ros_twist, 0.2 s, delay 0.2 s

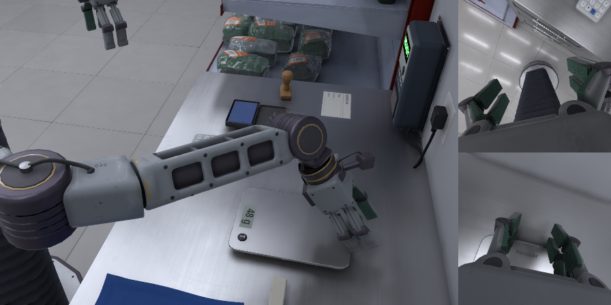R 716 -721 950, 41 -41 -81, -71 -70 -1, 60. L 501 -84 1136, 0 0 -100, 0 -100 0, 112. Camera 211 -1073 1574, 42 67 -62, 84 -54 -1

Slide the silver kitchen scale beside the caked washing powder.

right_twist: {linear: {x: -0.090, y: 0.070, z: -0.001}, angular: {x: 0.00, y: 0.00, z: 0.00}}
right_gripper: {position: 0.060}
left_twist: {linear: {x: 0.001, y: -0.003, z: 0.000}, angular: {x: 0.00, y: 0.00, z: 0.00}}
left_gripper: {position: 0.112}
